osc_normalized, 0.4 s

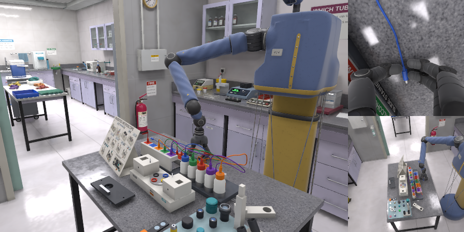R 532 -338 2, 0 1 -100, -84 54 0, 10, tips 0 -19 158, 15 12 160, -15 15 160. Base. Camera 1669 499 690, -71 -65 -27, -68 74 -1

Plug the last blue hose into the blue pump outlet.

[0.000, 0.000, 0.000, 0.000, 0.000, 0.000, 0.92, 0.000, 0.035, -0.014, 0.000, -0.005, -0.010, 0.000, -0.017, -0.009, 0.000, 0.000, 0.000]
